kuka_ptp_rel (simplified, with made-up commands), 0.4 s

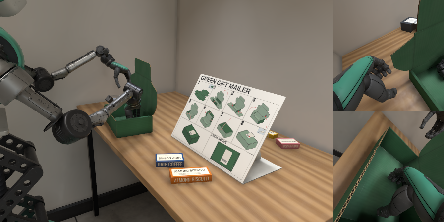R joints 45 13 -36 78 53 -72 -47, 558 -10 797, 10 -2 -99, 26 97 1, 80, tips 15 -1 125, 21 94 125, 4 94 125, -13 95 121, -28 96 106. L joints 49 26 -9 77 52 -80 1, 632 238 927, -7 -38 -92, -98 21 -1, 39, tips 15 -20 124, 21 -74 125, 4 -75 125, -12 -75 121, -27 -77 109. Torso joints 240. Base. Camera 82 -1082 1265, 50 80 -32, 85 -53 1

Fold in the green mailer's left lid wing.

R: PTP_REL {A1 0.04, A2 -0.07, A3 -0.05, A4 -0.03, A5 -0.09, A6 -0.01, A7 0.07}
R: GRIP(78.2)
R: SET_index({index_x -0.7, index_y 1.2, index_z 0.6})
L: PTP_REL {A1 -4.05, A2 -2.08, A3 -1.29, A4 7.36, A5 -5.67, A6 1.57, A7 10.79}
